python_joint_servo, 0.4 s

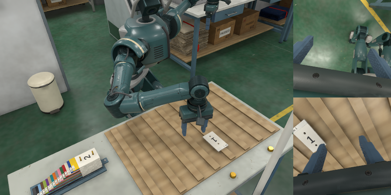R joints 79 68 -61 93 -94 109 -106, 450 -413 908, -1 0 -100, -77 -64 1, 66. L joints 171 83 -133 125 -61 115 -135, 273 359 1014, 1 1 -100, 1 -100 -1, 110. Torso joints 262. Base. Camera 609 -1002 1570, -40 66 -63, 88 48 -6
right.servo_j([1.374, 1.181, -1.064, 1.626, -1.633, 1.905, -1.850])
right.gripper.move(0.066)
left.servo_j([2.979, 1.453, -2.326, 2.186, -1.070, 2.012, -2.348])
left.gripper.move(0.110)
torso.move(0.262)
base.move(0.000, 0.000, 0.000)

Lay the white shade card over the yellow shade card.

right.servo_j([1.372, 0.933, -1.120, 1.437, -1.735, 1.839, -2.086])
left.servo_j([2.980, 1.453, -2.325, 2.186, -1.069, 2.012, -2.347])
